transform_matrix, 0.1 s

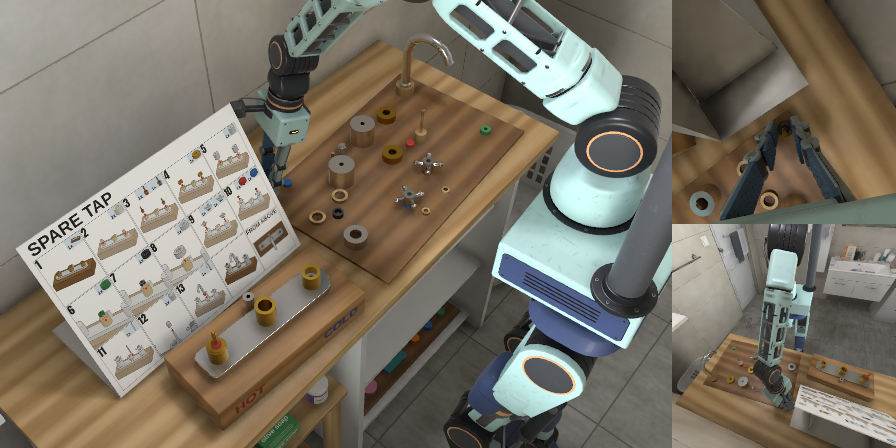R 576 144 64, 10 23 -97, 92 -39 0, 23. Base. Camera -144 858 1126, 40 -51 -76, -79 -61 -1
matrix: 0.376 0.922 0.096 0.576 0.894 -0.388 0.226 0.144 0.245 0.001 -0.969 0.064; gripper: 0.023
base: 0.000 0.000 0.000

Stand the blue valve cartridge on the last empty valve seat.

matrix: 0.376 0.922 0.096 0.576 0.894 -0.388 0.225 0.144 0.245 0.001 -0.970 0.064; gripper: 0.001
